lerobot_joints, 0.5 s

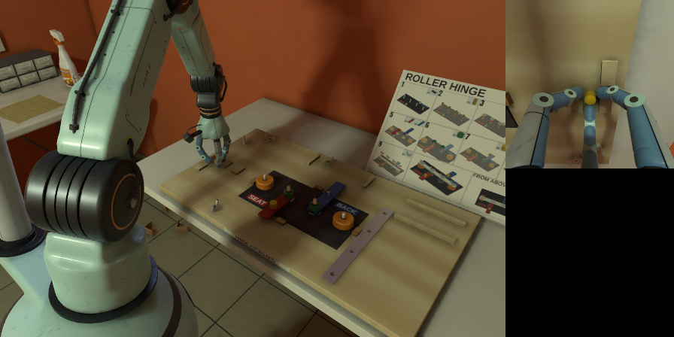R joints -27 39 99 -6 35 -26, 442 238 42, 0 0 -100, 53 85 0, 27, tips 0 -21 147, 18 11 146, -19 11 147. Torso joints 279. Base. Camera -188 -453 650, 62 54 -57, 64 -77 -4
{"j1.pos": -27.0, "j2.pos": 39.5, "j3.pos": 99.1, "j4.pos": -6.4, "j5.pos": 35.0, "j6.pos": -26.0, "grip.pos": 19, "thumb_x.pos": 0.0, "thumb_y.pos": -21.2, "thumb_z.pos": 146.7, "index_x.pos": 18.3, "index_y.pos": 10.8, "index_z.pos": 146.4, "middle_x.pos": -18.6, "middle_y.pos": 10.8, "middle_z.pos": 146.8, "t1.pos": 278.9, "forward.pos": 0.0, "left.pos": 0.0, "turn_left.pos": 0.0}

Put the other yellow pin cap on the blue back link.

{"j1.pos": -27.1, "j2.pos": 39.5, "j3.pos": 99.1, "j4.pos": -6.4, "j5.pos": 35.0, "j6.pos": -26.0, "grip.pos": 9, "thumb_x.pos": 0.0, "thumb_y.pos": -12.8, "thumb_z.pos": 146.8, "index_x.pos": 12.2, "index_y.pos": 6.7, "index_z.pos": 146.5, "middle_x.pos": -10.9, "middle_y.pos": 6.2, "middle_z.pos": 147.0, "t1.pos": 278.9, "forward.pos": 0.1, "left.pos": -0.1, "turn_left.pos": 0.0}
